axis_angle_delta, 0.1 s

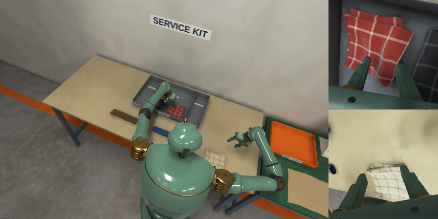R 453 -303 132, -2 44 -90, -3 -90 -44, 59. L 668 220 56, 0 -37 -93, 4 93 -37, 45. Base. Camera -341 -5 1287, 60 17 -78, 35 -93 7

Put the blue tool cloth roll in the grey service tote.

right position: 0.0 0.0 0.0
left position: -0.8 0.1 2.3; rotation: 0.86 -0.10 -0.50 5.7; gripper: 4.9
base: 0.0 0.0 0.0
